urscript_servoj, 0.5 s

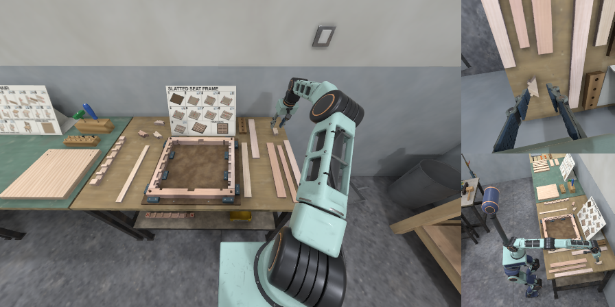R joints 27 65 31 50 -25 57 -11, 747 -149 98, 24 6 -97, -12 99 3, 45. Torso joints 354. Base. Head 0 49. Camera -2 135 688, 66 0 -75, 0 -100 0
servoj([0.4671, 1.1332, 0.5388, 0.8768, -0.4297, 0.9993, -0.1935])
rq_move(173)
set_torso([0.354])
set_base([0.000, 0.000, 0.0000])
set_head([-0.0007, 0.8514])

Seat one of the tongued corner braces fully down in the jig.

servoj([0.3938, 1.2691, 0.4790, 0.6615, -0.4450, 1.0169, -0.1267])
set_base([0.000, 0.000, 0.0001])
set_head([-0.0014, 0.8490])
